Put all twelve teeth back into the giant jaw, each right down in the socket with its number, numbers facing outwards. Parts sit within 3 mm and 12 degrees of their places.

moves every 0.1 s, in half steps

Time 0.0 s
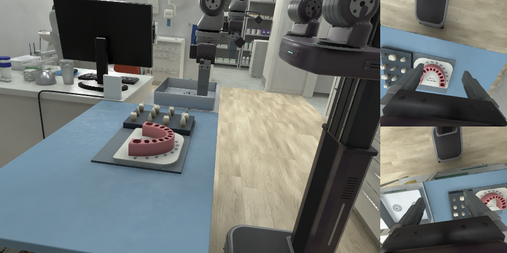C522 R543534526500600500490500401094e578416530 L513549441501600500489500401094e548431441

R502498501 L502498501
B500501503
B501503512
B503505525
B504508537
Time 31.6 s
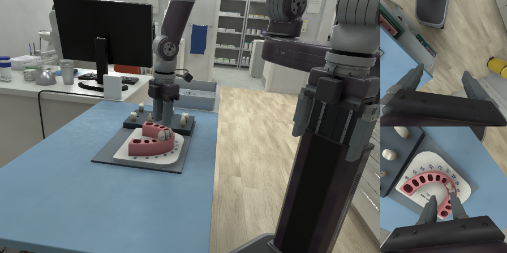C522 R482581454500600500573500431034e512461465 L563549360501600501555500416094e589431381

R503498586501466498500
R503498588502464501505e479488552 Le500502500
R505500589502464501500
R505500589500466500500
R505500587500466500500
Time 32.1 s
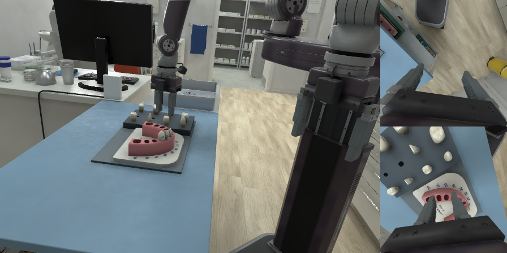C522 R483581478500600499591500459039e507457480 L562549360501600501555500416094e589431381

R504502584502466501504
R505510574502468501500
R503516563502470501500
R500520540502478501500
R501520522502486501500
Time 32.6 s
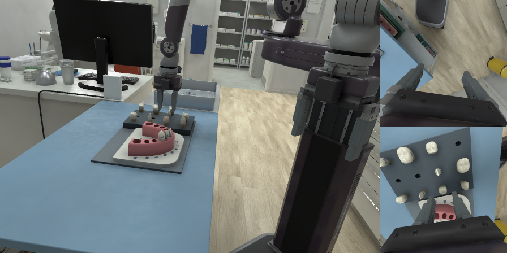C522 R484585494500600500599500484043e505460493 L562549360501600501555500416094e589431381

R503514510
R503508503
hold
hold
R503498499
hold
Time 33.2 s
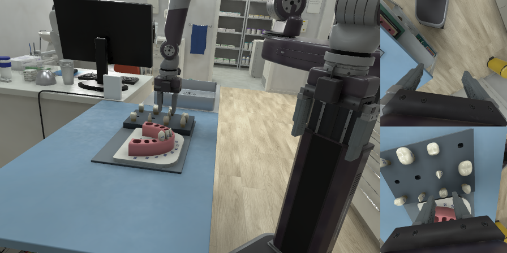C522 R484587495500600500599500485043e504462494 L562549360501600501555500416094e589431381

hold
hold
R500514500
R500532500
R503538499
R503534499
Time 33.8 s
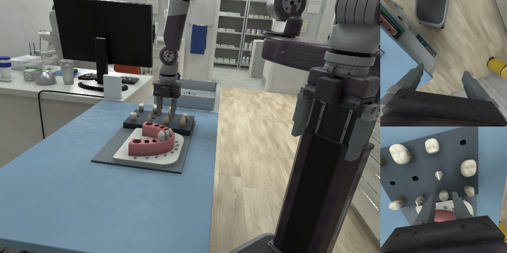C522 R484593494500600500599500485043e503468494 L562549360501600501555500416094e589431381

R502524501
R502514501
hold
hold
R502498501500500500460
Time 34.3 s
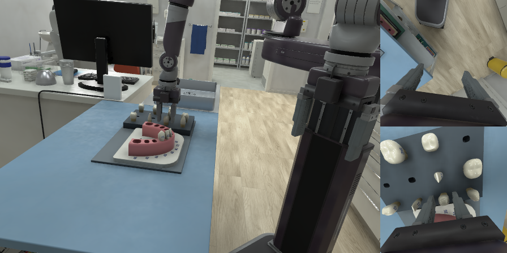C522 R483597494500600500599500485043e502471494 L562549360501600501555500416094e589431381

R502498501500500500460
R502498501500500500472
hold
hold
hold
R503468499
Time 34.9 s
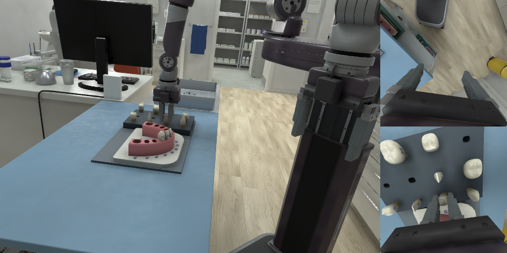C522 R483597495500600500599500485022e502472494 L562549360501600501555500416094e589431381

R503436499500504500500
R503416497500518500500
R505410493500532500500
R501420479498538499500
R498436463499538497500
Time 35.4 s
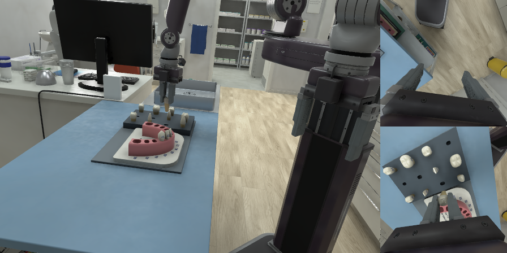C522 R483575491499600500593501462022e508453492 L563549360501600501555500416094e589431381

R495456441501538498500
R493474425500540500500
R491486412500538500500
R492494404498538499500
R491498401498538499500
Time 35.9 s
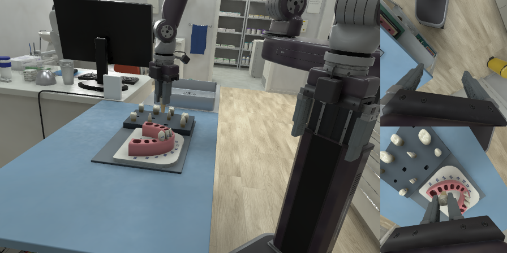C522 R481570472500600501576501435022e511450478 L562549360501600501555500416094e589431381

R489498399497538501500
R491500401497538501500
R491504406497538501500
R492516421497538501500
R494532439498534499500
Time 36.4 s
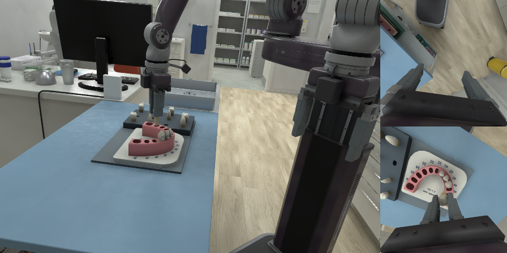C522 R477573445500600501545501411022e513456463 L563549360501600501555500416094e589431381

R496538464498526499500
R499536485499518502500
R501524496
R502512501
R502504501
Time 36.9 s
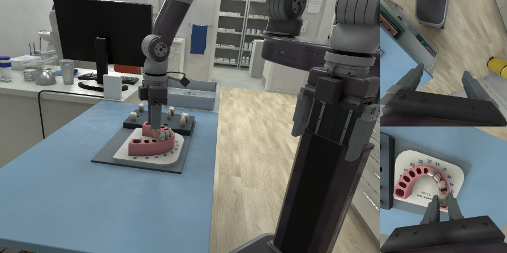C522 R477580442500600500536500407022e512464459 L563549360501600501555500416094e590431381

hold
hold
hold
R502510501
R502524501
R502532501
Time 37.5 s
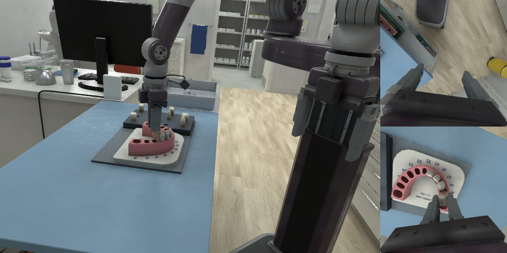C522 R477583442500600501536500407022e511467459 L563549360501600501555500416094e589431381

R502534501
R504532501
R502526501
R502518501
R502512501
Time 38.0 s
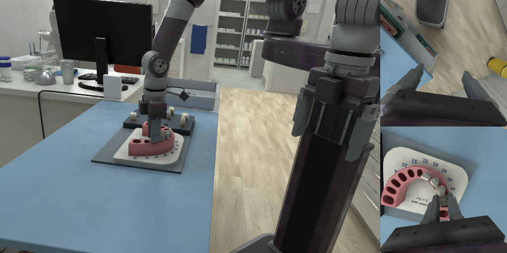C522 R477591441500600501536500407022e510474458 L562549360501600501555500416094e589431381

hold
R501500503
hold
hold
R502500501500502500510
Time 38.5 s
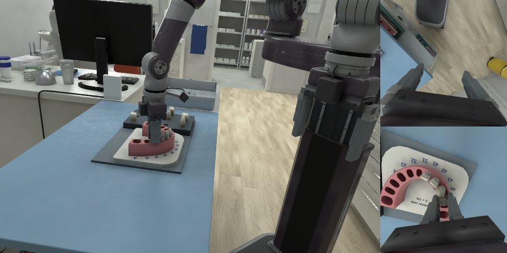C522 R477592441500600500536500407022e510475458 L563549360501600501555500416094e589431381

hold
hold
hold
hold
hold
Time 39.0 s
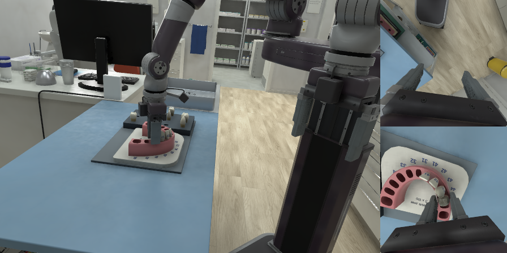C522 R477592441500600500535500406032e510475458 L563549360501600501555500416094e589431381

hold
R502470501500496500500
R501444504500492500500
R492442523500480500500
R483458543500470500503
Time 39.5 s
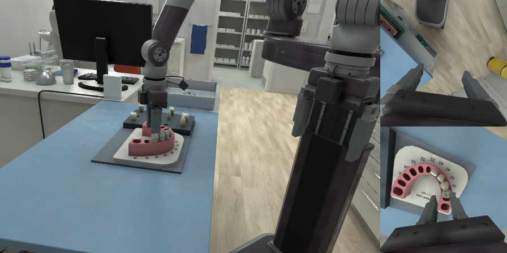C522 R476583445500600500545500411034e511467460 L563549359501600501555500416094e589431381

R472478560500464500500
R467492575500462500500
R463498580500462500500
R465498581500462500504
R465498581500462500500
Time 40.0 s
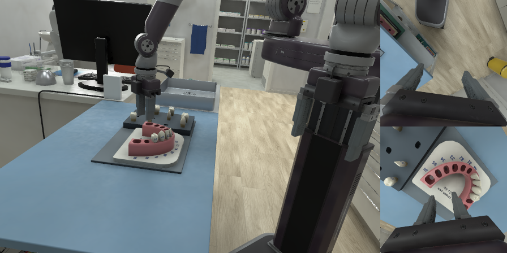C522 R466581465500600499573499432039e506466473 L562549360501600501555500416094e589431381

R465498581502464501500
R465498581502464501500
R463498580499462502503
R466500579499462502500
R466500577502462501500
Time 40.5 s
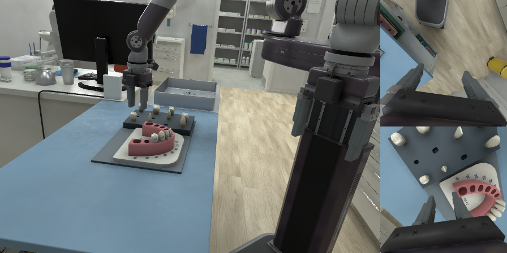C522 R456581487500600499592499462042e502469488 L562549360501600501555500416094e590431381

R468506571502464501500
R472512562501468503500
R481518542501474503500
R492522523502482501503
R499516510
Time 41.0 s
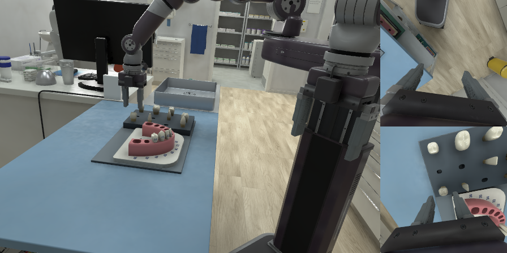C522 R451586499501600500599499485045e500478497 L562549360501600501555500416094e589431381

R501508503
R503502499499500502500
hold
hold
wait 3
R503496497
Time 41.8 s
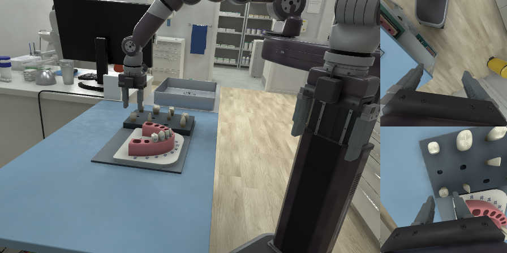C522 R451587499500600500599500485045e500479497 L562549360501600501555500416094e589431381

hold
hold
hold
R504516501
R504532501
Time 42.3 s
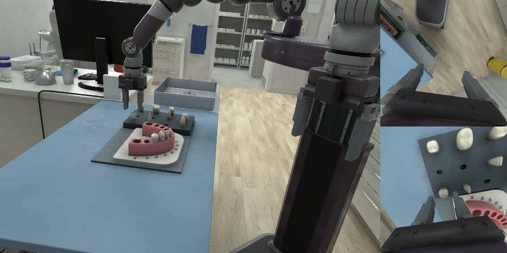C522 R451589499500600500599500485045e500481497 L562549360501600501555500416094e589431381

R504538501
R502534501
R504524501
R504512501
hold
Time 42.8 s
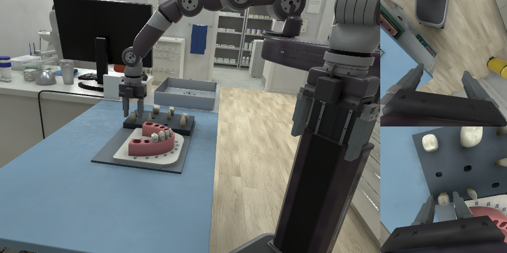C522 R451596500500600500599500485045e500489497 L562549360501600501555500416094e589431381

R503500499
R503498499500500500460
R503498499500500500460
R503498499500500500475
hold
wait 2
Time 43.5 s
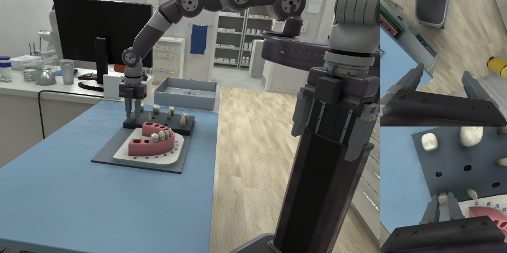C522 R451597499500600500599500485024e500489497 L562549360501600501555500416094e589431381

R504470501
R504442499500504500500
R504430495500516500500
R508434488500528500500
R512442477501534498500
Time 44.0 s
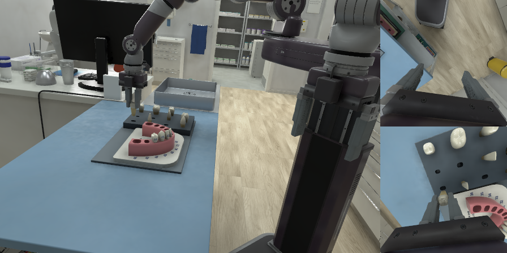C522 R451586499499600500597501477024e500476497 L562549360501600501555500416094e589431381

R514452467501536498500
R518466455500536500500
R522478444500536500500
R525488437501536498500
R527492431498536499500
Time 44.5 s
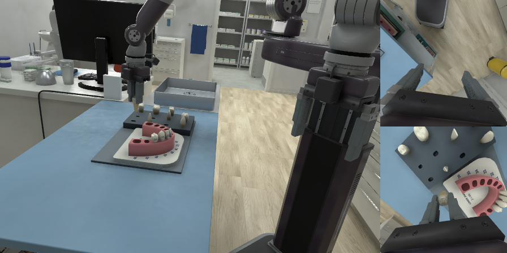C522 R456576485500600501582501443024e502466488 L562549360501600501555500416094e589431381

R528496427498536499500
R528498427500534500500
R528498427500534500500
R528498427498536499500
R530498428498536499500
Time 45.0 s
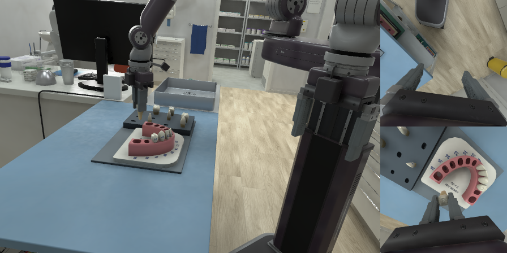C522 R463576465500600501559501419024e506464475 L562549360501600501555500416094e589431381

R527498429500536500500
R527498429500536500500
R527498429498534499500
R526500433498532499500
R523504440498530499500
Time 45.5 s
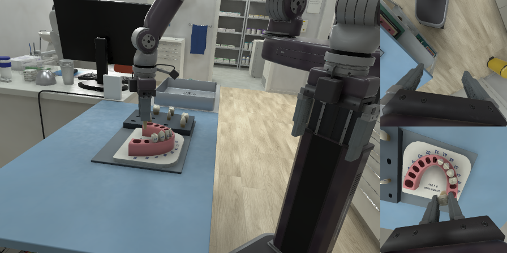C522 R469576446500600501529501404024e510465463 L562549360501600501555500416094e589431381

R517512459500522500500
R509516480500514500500
R504514495
R502508501
hold
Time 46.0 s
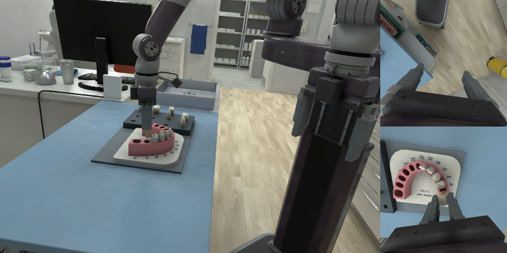C522 R471580440500600501518501402024e511468459 L562549360501600501555500416094e589431381

R502500501
hold
hold
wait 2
R501498503
R502498505
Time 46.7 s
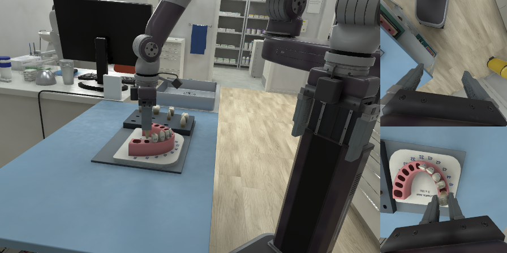C522 R471580440500600500518500402024e511468459 L562549360501600501555500416094e589431381

hold
hold
hold
R502510501
R501524503
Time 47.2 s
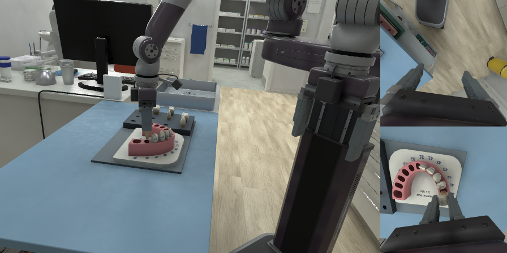C522 R471581440500600501518500402024e511469459 L563549360501600501555500416094e589431381

R501532503
R502534501
R502532501
R502526501
R504518501
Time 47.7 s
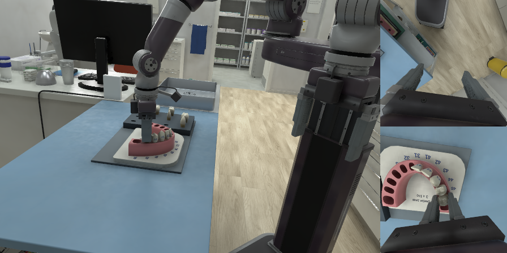C522 R471591440500600500518500402024e510477459 L562549360501600501555500416094e590431381

R502512501
hold
hold
hold
R503502503500500500510
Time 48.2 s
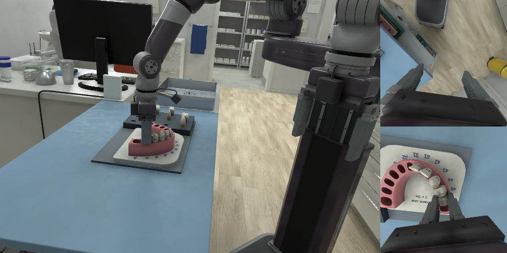C522 R471592440500600500518500402025e510479459 L563549360501600501555500416094e589431381

hold
hold
hold
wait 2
R502470501
R503446503500496500500
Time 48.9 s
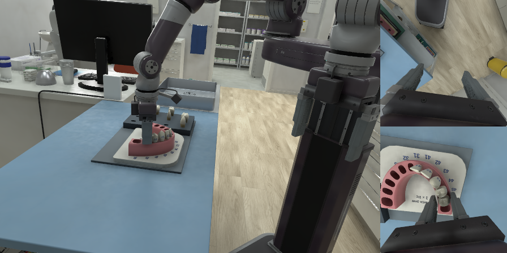C522 R471590440500600500518500402034e510477459 L562549360501600501555500416094e590431381

R509444516500484500500
R516456533500470500503
R524472553500464500500
R531490568500464500505
R533498573501466498500
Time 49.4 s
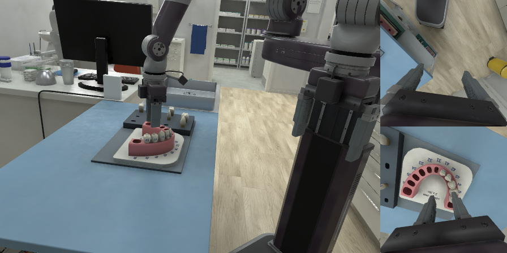C522 R476581451499600500542500409039e510464465 L563549360501600501555500416094e589431381

R535498574501466498500
R535498574500464500500
R535498574502464501503
R535498574502466501500
R535498574501466498500
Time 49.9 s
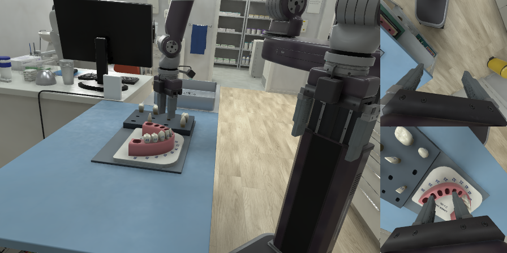C522 R485581470499600500570500428042e510458476 L563549360501600501555500416094e589431381

R535498574501464498500
R535498574502464501504
R534498572502464501500
R534500572500466500500
R536502572500466500500
